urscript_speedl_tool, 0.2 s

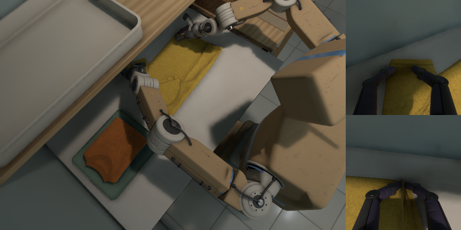R -27 814 733, -64 63 43, 56 0 83, 2, tips 0 -10 143, 0 8 143. L -241 808 549, -33 65 69, 90 0 43, 34, tips 0 26 146, 0 -25 147. Base. Camera 826, -6 93 35, 100 6 0

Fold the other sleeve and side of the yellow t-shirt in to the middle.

speedl(in_tool([0.001, -0.004, 0.001, 0.00, 0.00, 0.00]), a=5) # right
rq_move(255) # right
set_thumb([0.000, 0.046, -0.027]) # right
set_index([0.000, -0.061, -0.047]) # right
speedl(in_tool([0.000, 0.000, 0.000, 0.00, 0.00, 0.00]), a=5) # left
rq_move(186) # left
set_thumb([0.000, 0.000, 0.000]) # left
set_index([0.000, 0.000, 0.000]) # left
set_base([0.000, 0.000, 0.00])
